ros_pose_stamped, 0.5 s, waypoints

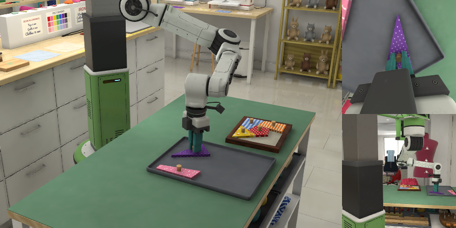R 741 51 30, 0 0 -100, -100 -8 0, 15. Base. Camera 1916 -603 711, -83 40 -38, 43 90 1
pose: {position: {x: 0.7408, y: 0.0513, z: 0.0295}, orientation: {x: -0.735, y: 0.678, z: 0.001, w: 0.000}}
gripper: {position: 0.0152}
base: {forward: 0.0000, left: 0.0000, turn_left: 0.000}

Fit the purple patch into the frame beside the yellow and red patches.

pose: {position: {x: 0.7425, y: 0.0769, z: 0.0814}, orientation: {x: -0.715, y: 0.700, z: 0.000, w: 0.000}}
gripper: {position: 0.0002}
base: {forward: 0.0001, left: -0.0002, turn_left: 0.000}
